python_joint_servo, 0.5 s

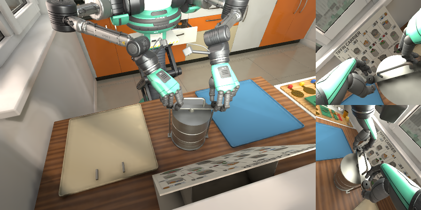R joints 108 49 -107 94 86 -45 18, 594 -153 205, 1 0 -100, 86 51 1, 34, tips 15 22 125, 24 71 125, 7 71 125, -10 40 66, -21 39 60. L joints 93 15 -86 68 58 -66 50, 655 -5 205, 0 1 -100, -99 15 0, 35, tips 15 -22 125, 24 -71 126, 7 -72 126, -10 -41 66, -21 -39 59. Torso joints 254. Base. Camera 987 -325 624, -68 22 -70, 35 94 -5
right.servo_j([1.885, 0.851, -1.871, 1.638, 1.501, -0.782, 0.314])
right.gripper.move(0.034)
right.move_thumb(0.015, 0.022, 0.125)
right.move_index(0.024, 0.071, 0.125)
right.move_middle(0.007, 0.071, 0.125)
right.move_ring(-0.010, 0.040, 0.066)
right.move_little(-0.021, 0.039, 0.060)
left.servo_j([1.615, 0.261, -1.501, 1.184, 1.010, -1.147, 0.864])
left.gripper.move(0.035)
left.move_thumb(0.015, -0.022, 0.125)
left.move_index(0.024, -0.071, 0.126)
left.move_middle(0.007, -0.072, 0.126)
left.move_ring(-0.010, -0.041, 0.066)
left.move_little(-0.021, -0.039, 0.059)
torso.move(0.254)
base.move(0.000, 0.000, 0.000)

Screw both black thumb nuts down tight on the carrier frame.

right.servo_j([1.885, 0.849, -1.870, 1.639, 1.498, -0.784, 0.319])
right.move_ring(-0.010, 0.040, 0.065)
right.move_little(-0.021, 0.039, 0.059)
left.servo_j([1.629, -0.085, -1.502, 0.778, 0.835, -1.593, 1.574])
left.gripper.move(0.034)
left.move_thumb(0.015, -0.023, 0.125)
left.move_index(0.024, -0.072, 0.126)
left.move_ring(-0.010, -0.040, 0.066)
